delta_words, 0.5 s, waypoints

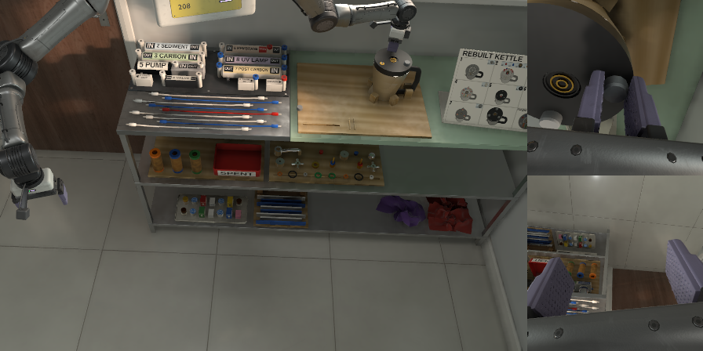R -562 1091 713, 0 100 0, -97 0 -26, 94. L 553 1237 1576, 0 100 0, 30 0 95, 24. Base. Camera 1456, 2 80 59, 100 -2 0

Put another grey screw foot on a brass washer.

R right 0 L down 2 cw 38 close 3 B500501500
